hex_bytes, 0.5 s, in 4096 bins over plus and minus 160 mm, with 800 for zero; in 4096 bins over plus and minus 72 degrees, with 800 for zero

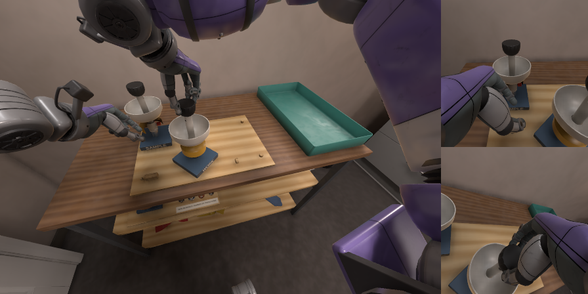R -92 203 343, -1 100 0, 41 1 91, 43, tips 15 17 125, 24 75 126, 6 76 125, -10 41 58. L -222 265 300, 46 85 26, 49 1 -87, 16, tips 15 -25 124, 15 -69 126, 7 -44 74, -10 -40 66. Base. Head -24 47. Camera 447, 0 73 68, 100 0 0

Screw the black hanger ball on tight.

8017F37F57F8801A7BB248067F38008048197FD80080A80280080D80E800800800800800800D55800800800800800800800800800800800800800800800800800
